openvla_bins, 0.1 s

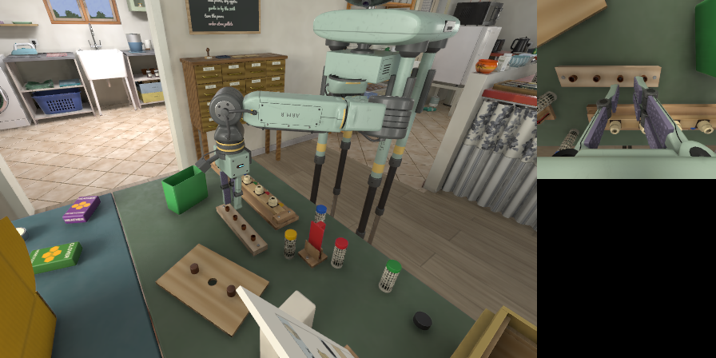R -90 54 662, -2 84 54, -58 -45 69, 23. Camera 472, 1 -85 -53

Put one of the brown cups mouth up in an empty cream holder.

128 133 129 128 128 128 49
